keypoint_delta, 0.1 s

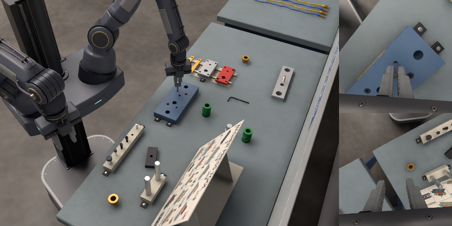R -307 816 635, 0 100 0, 77 0 64, 35. L 35 1087 1181, 0 100 1, 98 0 17, 7. Base. Camera 1165, 0 74 68, 100 0 0

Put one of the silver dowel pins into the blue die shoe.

R500500500 L500507501493499498506499501 B500500500
